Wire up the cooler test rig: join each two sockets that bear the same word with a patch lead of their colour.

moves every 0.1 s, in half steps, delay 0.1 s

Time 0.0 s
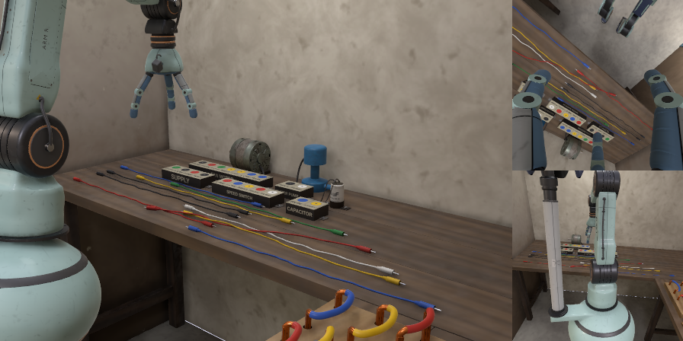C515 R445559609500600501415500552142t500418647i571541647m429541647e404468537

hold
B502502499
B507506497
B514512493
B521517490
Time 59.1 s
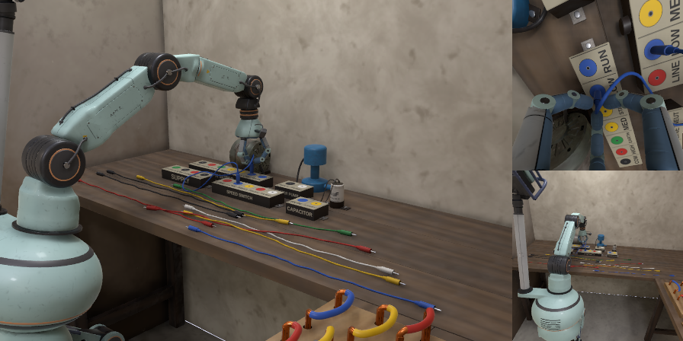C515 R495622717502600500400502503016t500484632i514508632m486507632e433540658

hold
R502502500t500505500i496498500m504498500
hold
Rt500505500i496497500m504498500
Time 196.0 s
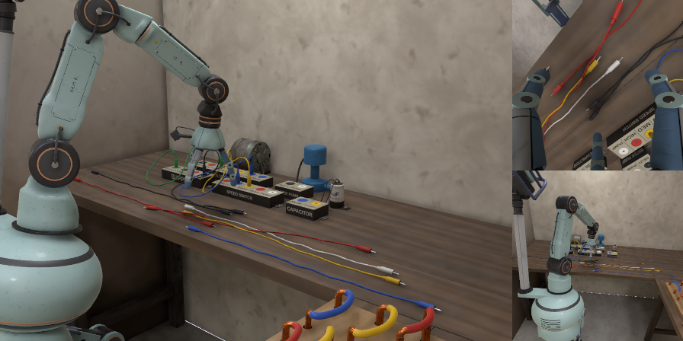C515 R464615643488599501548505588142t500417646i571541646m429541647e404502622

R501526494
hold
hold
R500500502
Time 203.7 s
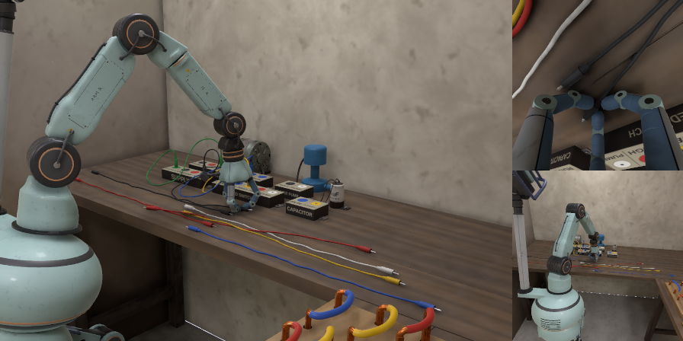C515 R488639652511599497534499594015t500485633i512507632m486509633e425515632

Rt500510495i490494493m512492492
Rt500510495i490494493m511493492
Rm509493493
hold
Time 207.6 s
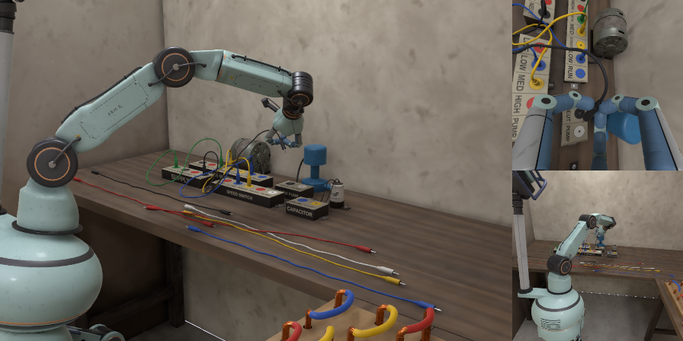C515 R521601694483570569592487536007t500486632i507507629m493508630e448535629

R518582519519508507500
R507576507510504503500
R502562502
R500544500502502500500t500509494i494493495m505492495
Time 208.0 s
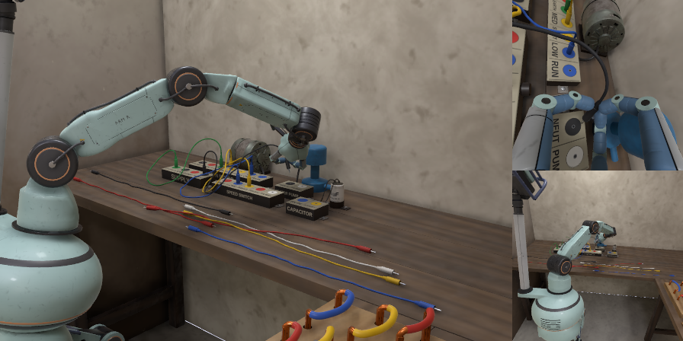C515 R524617698483561578595488530006t500486632i507507629m494508630e455547629

R498522500t500508495i496494496m503492496
Rt500506496i498495497m501493497
Rt500507497i496495497m503493496
hold
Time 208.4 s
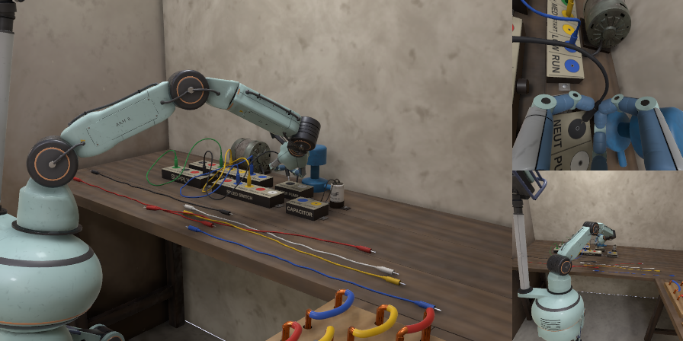C515 R524621698484560578595488529006t500486631i506507630m493508630e456549629

hold
R505506497499502504500
R507512495499506506500
R504512501
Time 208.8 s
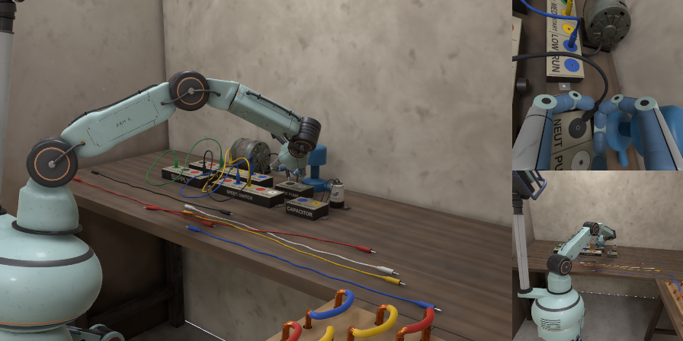C515 R524622698484560578595490528006t500486632i506507630m493508631e456550629

R499508506500502502500
R497506510
R497506510
R497506508
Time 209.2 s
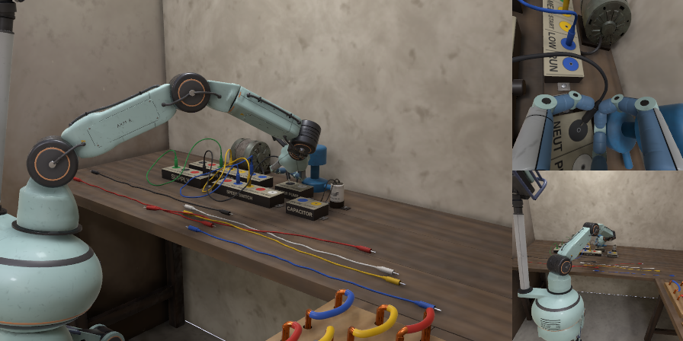C515 R524624699484560578596491526006t500486632i506507630m493508631e457551630

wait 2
Rt500508496i495494495m505493495
Rt500509495i494493494m506492494
Ri493493493m507492493
Rt500509495
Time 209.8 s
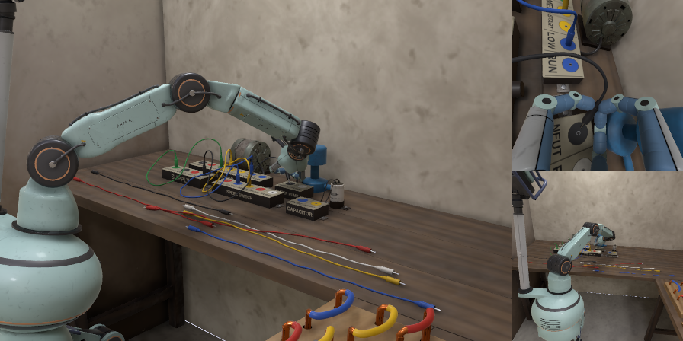C515 R524624700484560578596491526006t500486632i506507630m494508631e457551630

hold
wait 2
R501500496
R501500492
R503502492
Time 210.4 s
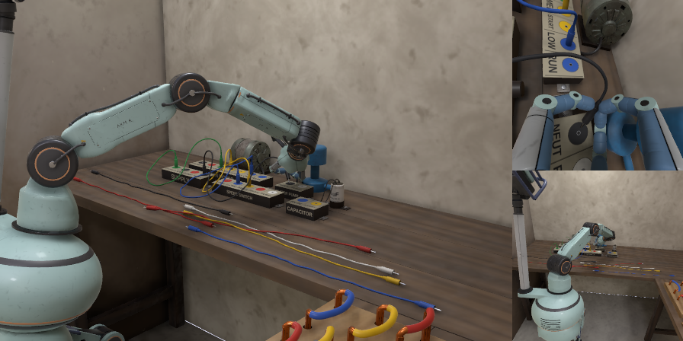C515 R524624699484560578596491526006t500487632i506507630m494508631e457551630

R503502492
R503502494
R501504494
R501504496t500506497i497494496m504493496
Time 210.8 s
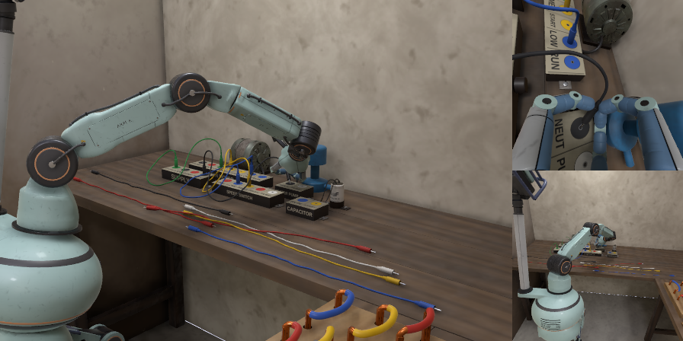C515 R524624698484560578596491526006t500487632i506507630m494508631e457551629

R502504498
R503500494498498502500
R504498488495498503500t500507497i495494495m504493495
R506496485495498505500t500508496i493493494m506492494
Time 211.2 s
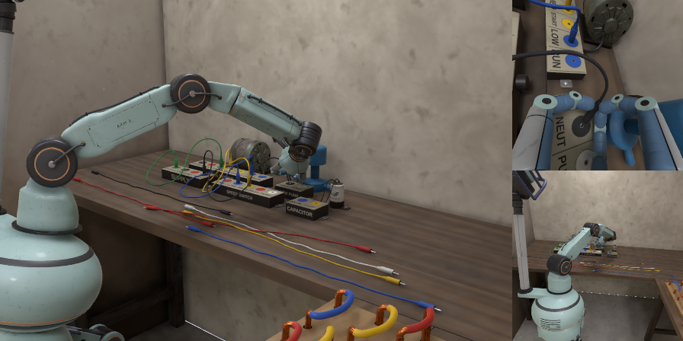C515 R525624697483560578596492527006t500486632i506507630m494508631e457552629

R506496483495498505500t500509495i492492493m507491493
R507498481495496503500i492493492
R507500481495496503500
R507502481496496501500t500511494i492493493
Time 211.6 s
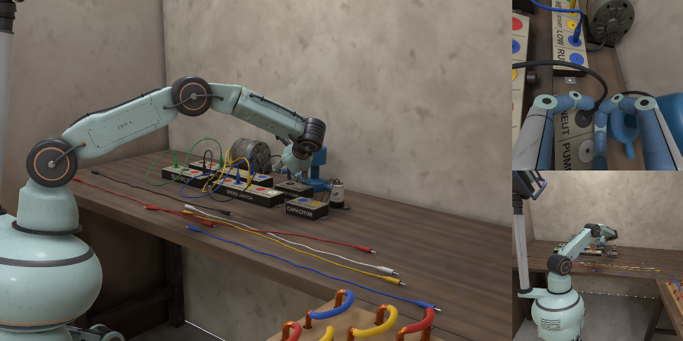C515 R525623694480562576595495529006t500486632i507506630m495509631e459554628

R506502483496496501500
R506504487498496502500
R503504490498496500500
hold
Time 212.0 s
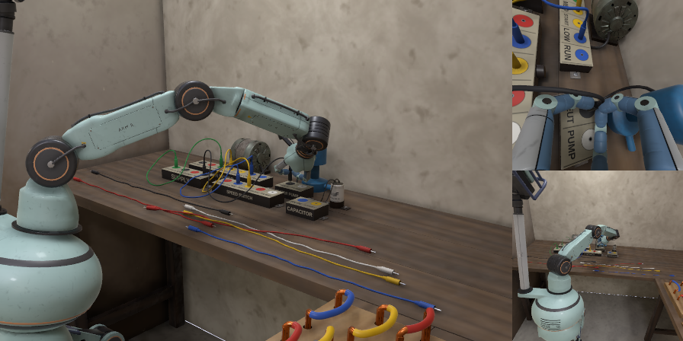C515 R526623691477564574595498532006t500486633i507506630m495509631e460557626

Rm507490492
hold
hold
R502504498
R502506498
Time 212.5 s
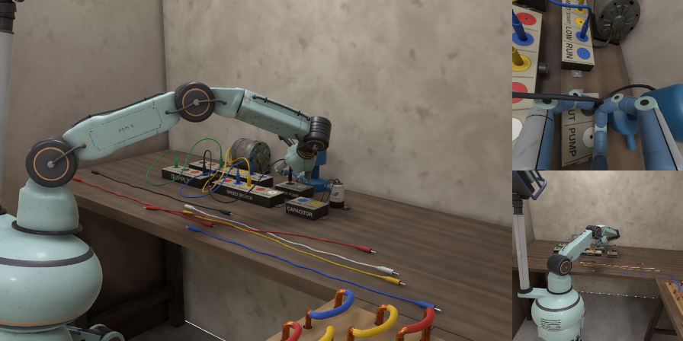C515 R526623690476564573594497533006t500486633i507506630m495509631e460557626

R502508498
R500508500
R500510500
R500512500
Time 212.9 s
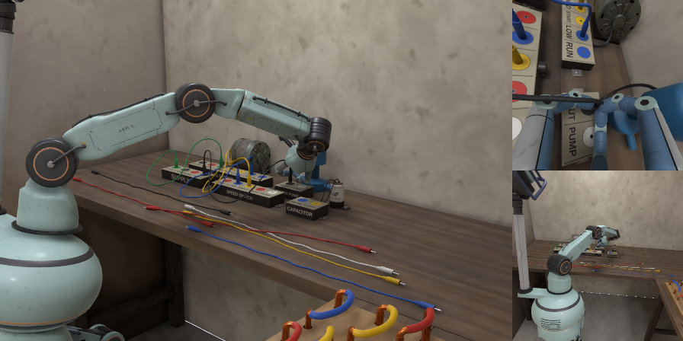C515 R527623690476564573594497533006t500486633i507506630m495509631e460557626

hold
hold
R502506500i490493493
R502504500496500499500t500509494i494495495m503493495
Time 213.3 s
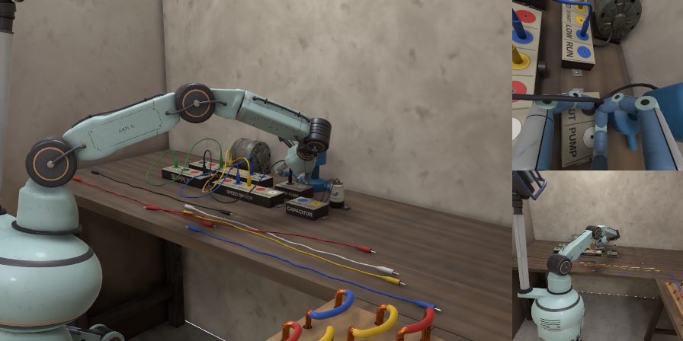C515 R527624690476564573594497533006t500486633i508506630m495509631e460557626

R500502500484500496500t500503497i501499499m496497499
R498500502471502492500t500498499i506502502m491499502
R497496504459502488500i507502502m491502502
R497492504454502486500t500498500i507502503m493501502
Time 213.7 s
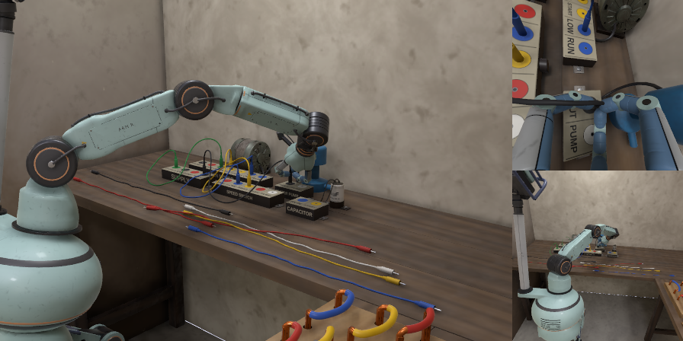C515 R527624690479573565594498533009t500485633i509507631m492507631e459555628

R497490504450502483500i504501502m497500501
R495490503448502483500i501500500m499499500
R497490504448502485500i499500500
R499492504450502485500
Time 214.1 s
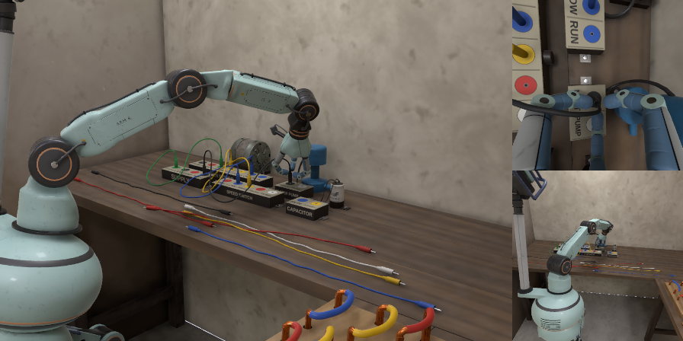C515 R526623689489593535595499532018t500483633i515509633m485508633e453549636

R499496504456502486500i499500500
R499498504463502489500
R500500502479500493500
R500500500492500497500
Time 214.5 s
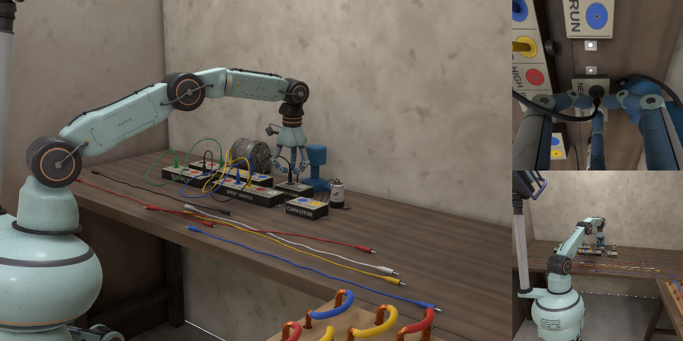C515 R526622689499600503595500531017t500483633i514509633m485508633e451554645

hold
hold
hold
R498502502t500505500i495497500m504498500
R497502504
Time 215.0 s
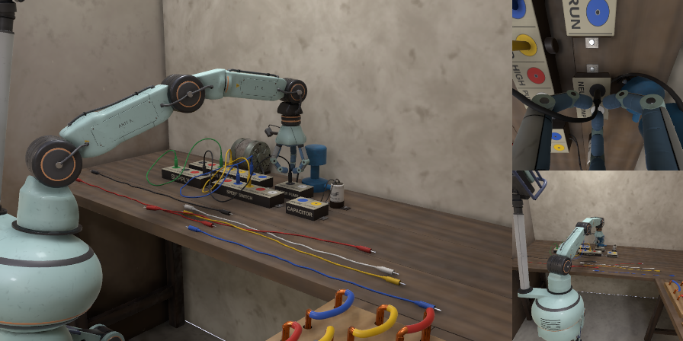C515 R526622689501600500595499531017t500483633i514509633m485508633e450554646

Rt500505500m504498500
Rt500502499i496498498m504498498
R500500500t500507495i490494492m510494493
Rt500503498i496497497m504498497
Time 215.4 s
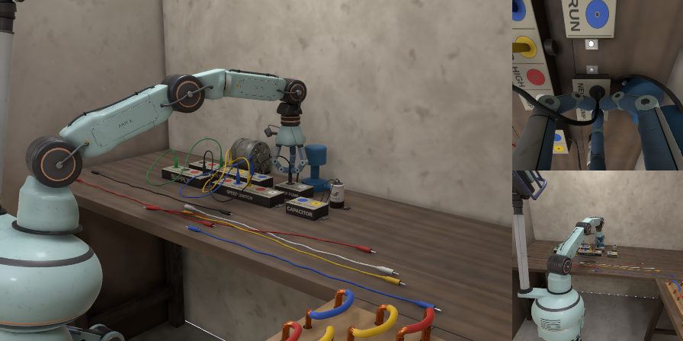C515 R526622690501600500595499531006t500489632i509506633m490506632e450554647

R500506500t500505498i494496496m506497496
R500510500t500507496i491495494m509495494
R500516500t500506496i492495494m508496494
R500522500t500506497m508496495
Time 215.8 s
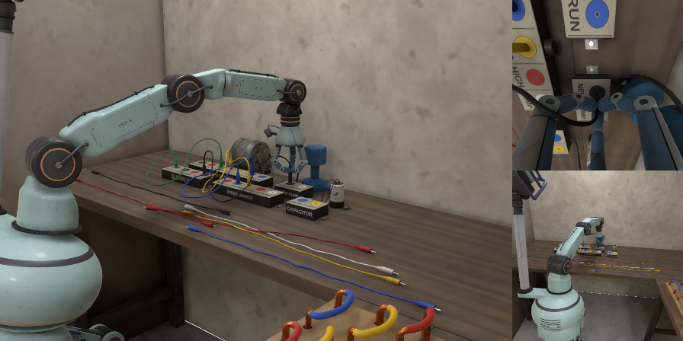C515 R526622690501600500595499531003t500490631i508505631m492505631e450554646

R500524500t500505497i493495495m507496496
R500524500
R500528500i493496495
R500530502t500506497i492495495m508495495
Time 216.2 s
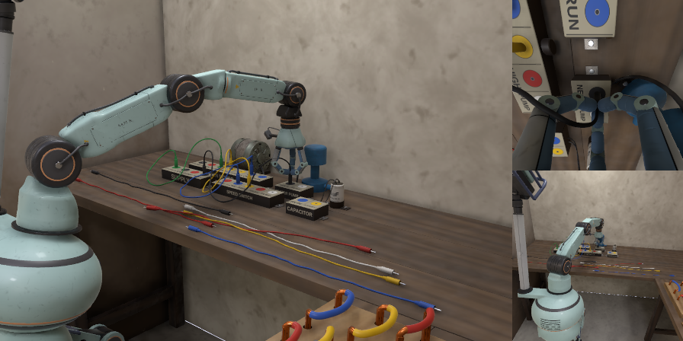C515 R526624690501600500595499531004t500490631i508505631m491505631e450554647

R500528502t500508496i489494493m511494493
Rt500510495i487492491m513492491
Rt500511494i485491489m515491489
hold
R500526502
R500516502
R500506502
R500500502
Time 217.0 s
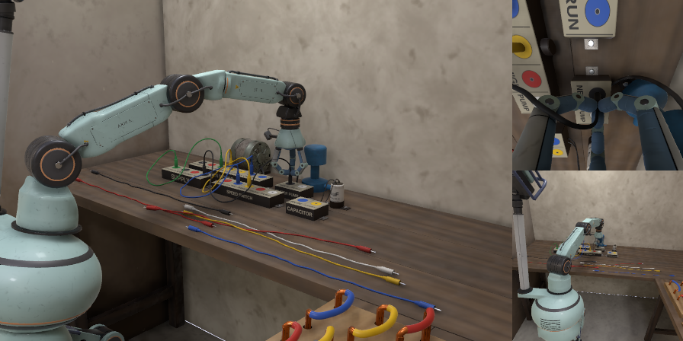C515 R526624690501600500595499531004t500490631i508505631m491506631e450554647

R500498502t500509494i487492490m513492490
R500498500t500508494i489493491m511493491
R500498500t500506496i491495494m509495494
Rt500505498i494496496m507496496
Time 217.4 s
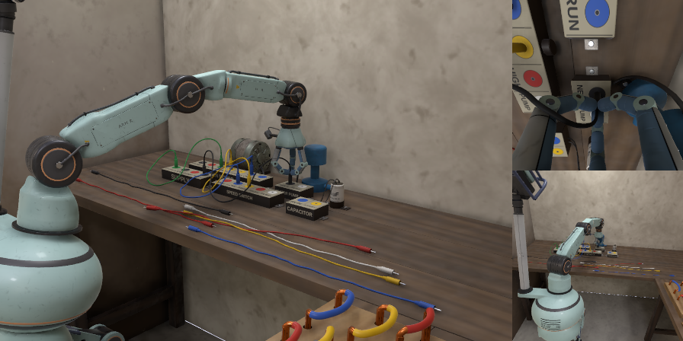C515 R526624690501600500595499531003t500490632i508504632m491505632e450554647

Rt500503498i495497497m505497497
Rt500503498i496498497m504498497
Rt500498499i501501498m499500498
Rt500489500i510506500m491505500
Rt500483502i516509501m486508501
Rt500485501i514508501m487508501
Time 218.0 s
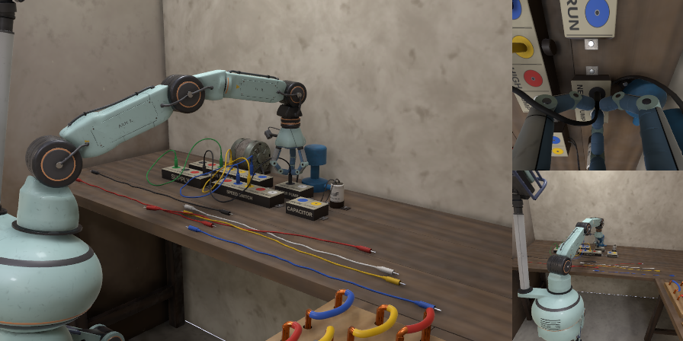C515 R526624690501600500595499531015t500483632i513508632m487508632e450554647

Rt500492500
hold
hold
hold
hold
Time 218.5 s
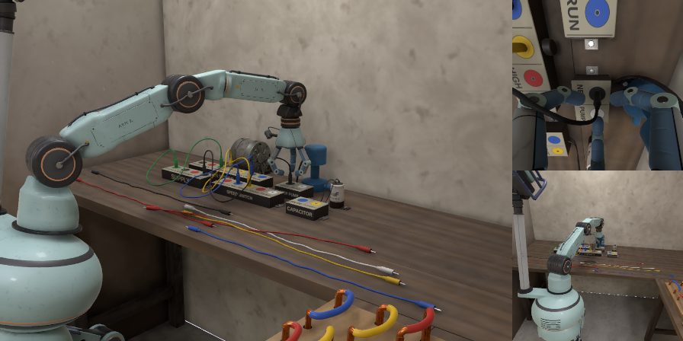C515 R526624690501600500595499531039t500472633i524514632m476514633e450554647

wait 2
R500498500
R500492500
R500484500
R500470500
R498458500
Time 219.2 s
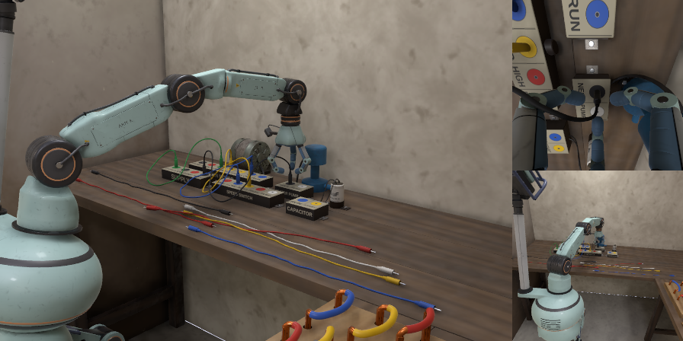C515 R526621690501600500595499531039t500472633i524514632m476514633e450554646

R496448497
R495440495
R491440491
R488442486
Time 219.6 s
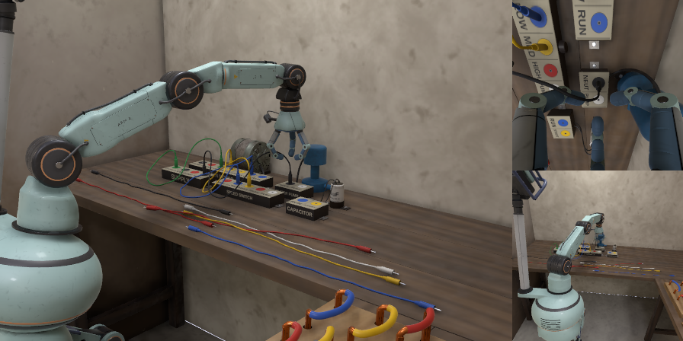C515 R525609689501600500595499531039t500472633i524514632m476514633e450552646

R486448484
R484456484
R487472488
R493486493
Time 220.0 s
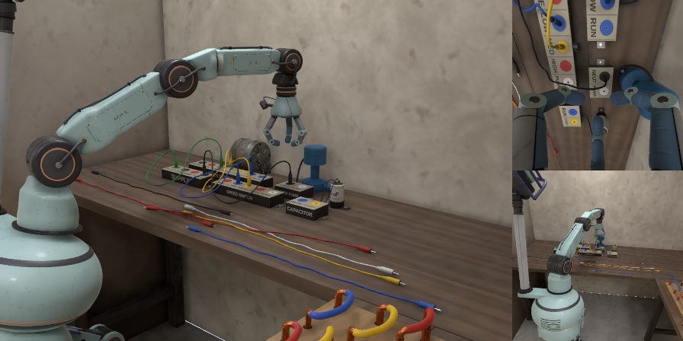C515 R522599686501600500595499531039t500472633i524514632m476514633e446544643

hold
hold
hold
R474500511500496502500t500506500i496497500m504497500
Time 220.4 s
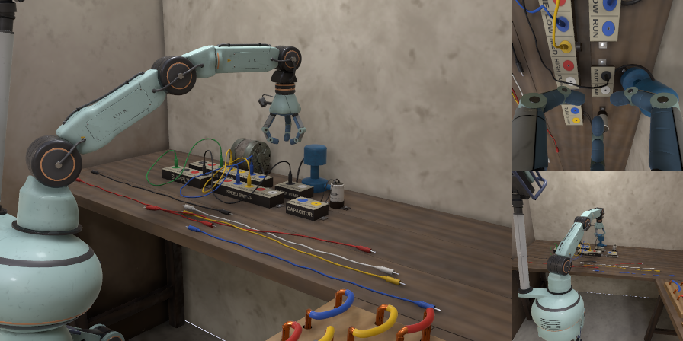C515 R522598685501600500595499531039t500472633i524514632m476514633e445542643

R446500523500492502500
R423500532500484500500i496498500m504497500
R414500537500474500500t500501499i497499499m503499499
R408500540500468500500t500501500i499499500m501500500
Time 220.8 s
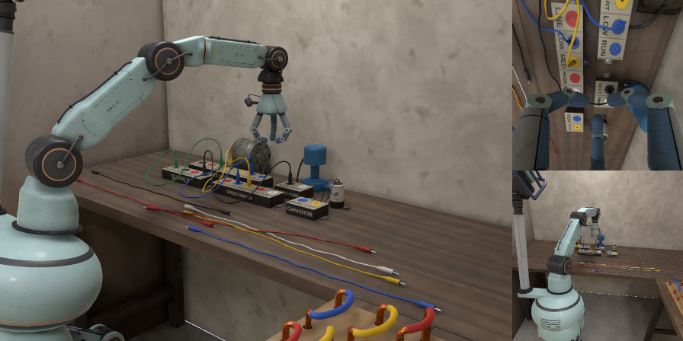C515 R509598690500600500592500540029t500478633i520511632m480511633e438532643

R405500541500466502500t500501499i495497498m505498498
R403500541500462502500t500499500i500500501m500500501
R403500541502460502500t500500501m499500501
R403500541502458502500t500500501i502501501
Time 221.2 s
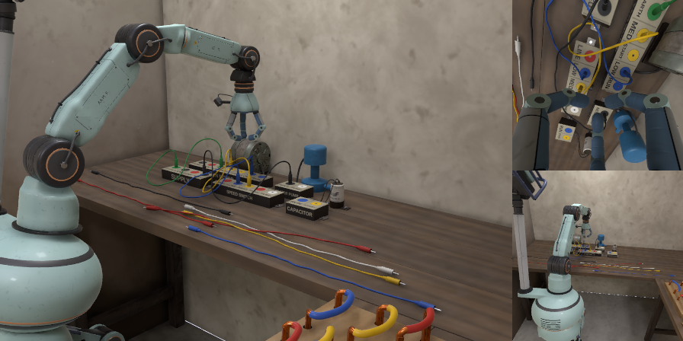C515 R488598699500600500578500563026t500478632i518510632m482511632e424521644

R403500541500454502500
R405502541500454502500
R408502540502454502500
R407500542502450502500
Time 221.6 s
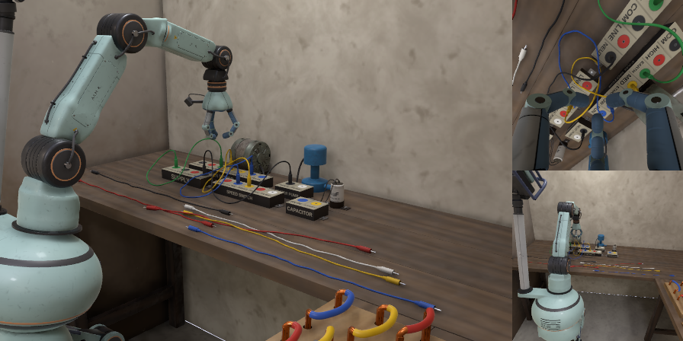C515 R467598708499600500551500586028t500478633i519511633m481511633e414514644

R405500541502450502500
R405500541502450500500
R406502540502448500500
R405502541504448503500
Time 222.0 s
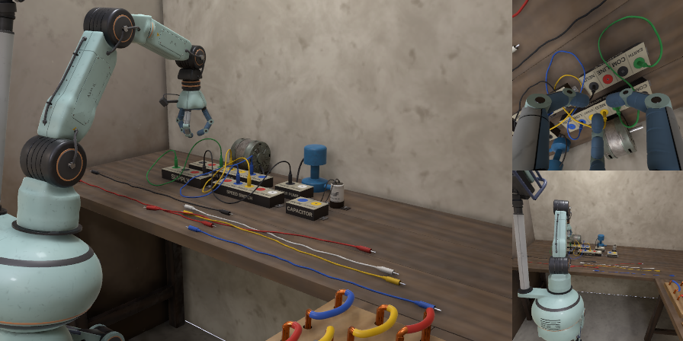C515 R446598717499600501515499599028t500478633i519511633m481511633e405511644

R403502543504446503500
R405506541504446503500
R406508540504448501500
R408514540504448501500
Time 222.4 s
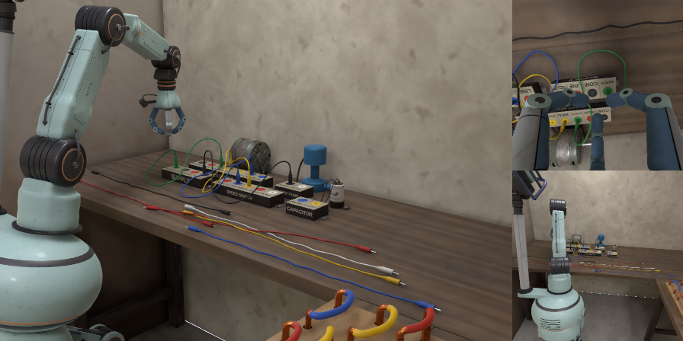C515 R425599726498600503474497597028t500478633i519511633m481511633e399510646

R408520540504448503500
R410526540504450503500
R408528540504452501500
R408532540504452501500
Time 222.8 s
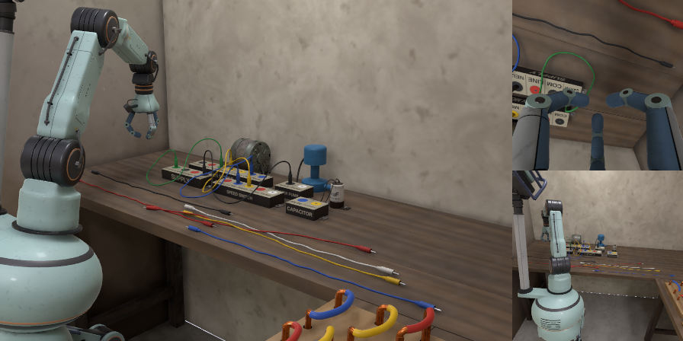C515 R404604735497600504440495580028t500478633i519511633m481511633e394511650

R410532540506454501500
R408532540506454501500
R408530540506458501500
R410530540504462501500
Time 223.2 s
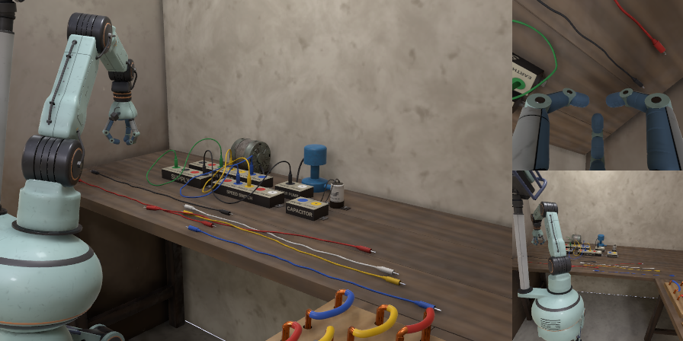C515 R384611743495600506416493554028t500478633i519511633m481511633e389515658

R412532540504464501500
R420534535504468503500
R433534529504474503500
R451534521504484501500
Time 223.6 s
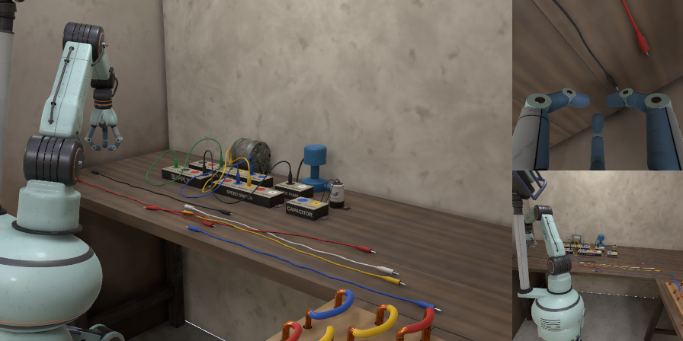C515 R365618751493600507405491530028t500478633i519511633m481511633e382521666

R468532514502494500500
R485518506
hold
hold
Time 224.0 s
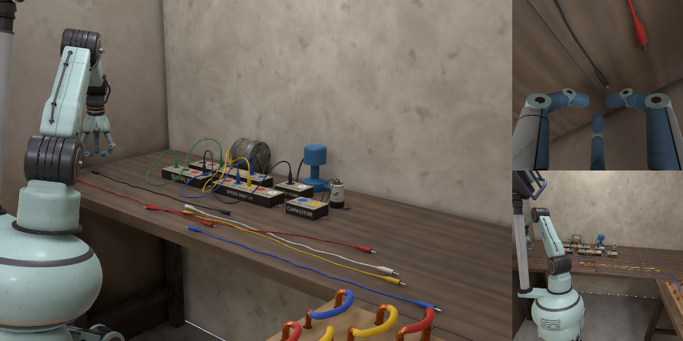C515 R359623754493599507404491525028t500478633i519511633m481511633e378525671

hold
hold
R502528488500498500500
R503554478500496500500
R505564478500494500500
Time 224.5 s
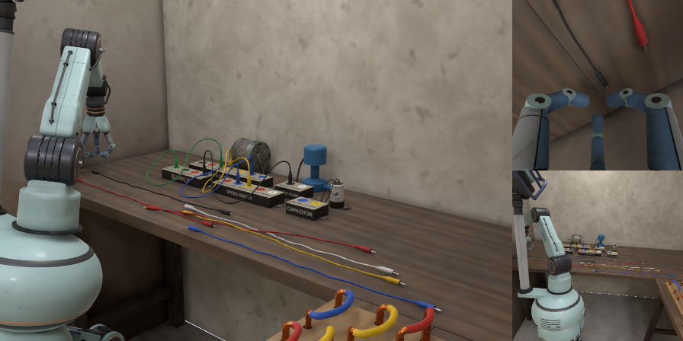C515 R359625753493599508404491525028t500478633i519511633m481511633e378525671

R504560482
R501548490500498500500
R501532496
R500516498
